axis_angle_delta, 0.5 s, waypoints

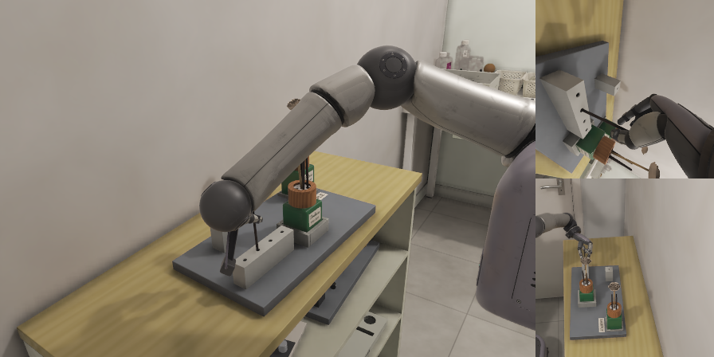R 505 32 145, -8 -81 -59, 100 -10 -1, 4, tips 13 28 104, 13 51 106, 5 37 62, -8 34 55. Base. Camera 40 543 548, 58 -69 -43, -78 -62 -5

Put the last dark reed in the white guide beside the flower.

position: 0.0 0.7 0.0; thumb: 0.0 0.0 0.0; index: 0.0 -0.1 0.0; middle: 0.0 0.0 0.0; ring: 0.0 0.0 0.0
base: 0.0 0.0 0.0
